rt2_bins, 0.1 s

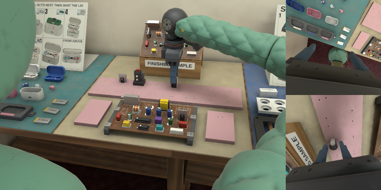R 860 -199 874, 0 0 -100, -99 13 0, 39. L 680 293 1086, 0 0 -100, 0 -100 0, 110. Camera -57 -213 1350, 85 12 -52, 12 -99 -4

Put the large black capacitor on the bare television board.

0 128 128 128 128 128 127 165 128 128 128 128 128 128 0
